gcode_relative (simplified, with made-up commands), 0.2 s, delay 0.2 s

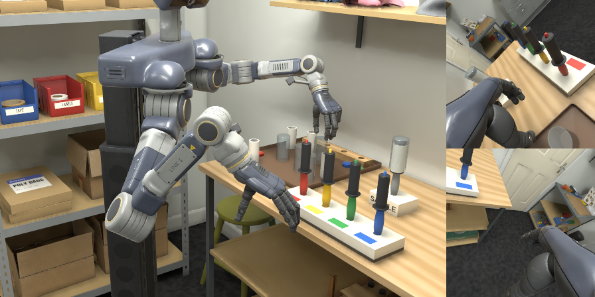R 363 -435 217, 0 0 -100, 100 0 0, 96, tips 15 -12 123, 21 106 124, 4 106 125, -13 107 122, -28 104 102. L 478 260 197, 0 0 -100, -55 84 -1, 58, tips 15 -10 124, 24 -83 126, 7 -83 125, -10 -40 66, -22 -39 59. Base. Camera 454 -1413 731, -18 92 -34, 98 19 1

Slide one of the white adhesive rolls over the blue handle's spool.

T2 G91 G1 X8.4 Y29.9 Z-21.2 A0.1 B0.2 C3.3 S57.5
